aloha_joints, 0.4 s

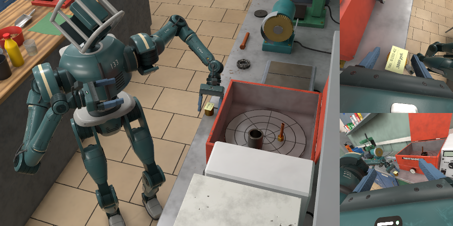R joints 47 32 -25 144 -94 55 9, 283 12 362, 8 99 -8, 99 -8 -7, 110. L joints 98 134 -123 118 -60 50 -81, 225 433 19, 52 -48 -70, -68 -73 0, 82. Torso joints 431. Camera 1398 -199 1254, -69 26 -68, 42 90 -8
[1.703, 2.345, -2.147, 2.063, -1.046, 0.870, -1.409, 0.74, 0.812, 0.563, -0.443, 2.509, -1.634, 0.951, 0.165, 1.00, 0.431]

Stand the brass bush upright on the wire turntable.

[1.715, 2.324, -2.140, 2.021, -1.016, 0.951, -1.490, 0.74, 0.812, 0.563, -0.443, 2.509, -1.634, 0.951, 0.165, 1.00, 0.431]
